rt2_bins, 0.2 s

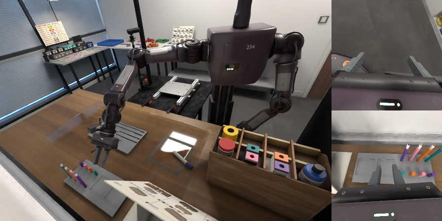R 548 -651 1030, 67 -24 -70, -30 -95 4, 28. L 18 271 615, -20 66 -72, 71 60 36, 110. Base. Camera 906 -270 1576, -79 -13 -60, -9 99 -10

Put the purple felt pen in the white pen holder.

0 133 96 126 129 119 118 191 128 128 128 128 128 128 0 128 128 128
